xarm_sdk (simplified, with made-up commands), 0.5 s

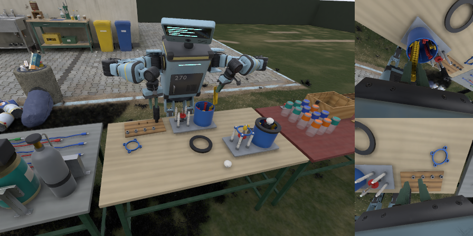R 414 -309 270, 1 0 -100, 25 -97 0, 23. L 339 162 303, -26 -24 -94, 44 -89 11, 13. Base. Camera 1294 -402 833, -77 22 -59, 24 97 4
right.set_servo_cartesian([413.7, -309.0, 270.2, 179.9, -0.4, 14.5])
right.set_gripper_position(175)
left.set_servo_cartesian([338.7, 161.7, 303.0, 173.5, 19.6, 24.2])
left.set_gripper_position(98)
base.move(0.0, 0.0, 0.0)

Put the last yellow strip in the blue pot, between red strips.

right.set_servo_cartesian([413.5, -309.1, 270.1, 179.9, -0.4, 14.5])
left.set_servo_cartesian([284.6, 76.6, 284.9, 179.1, 33.9, 29.6])
left.set_gripper_position(61)
base.move(0.0, -0.2, 0.0)
